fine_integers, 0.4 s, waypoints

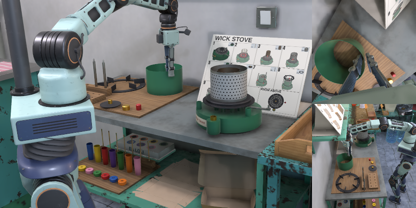R 522 475 978, 0 0 -100, 1 -100 0, 18. Base. Camera -43 -1182 1408, 27 91 -31, 95 -30 -5
52168,47508,97765,31410,104,-75,1801,0,0,0

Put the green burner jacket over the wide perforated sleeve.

52158,47507,97804,31423,108,-56,77,-6,4,0
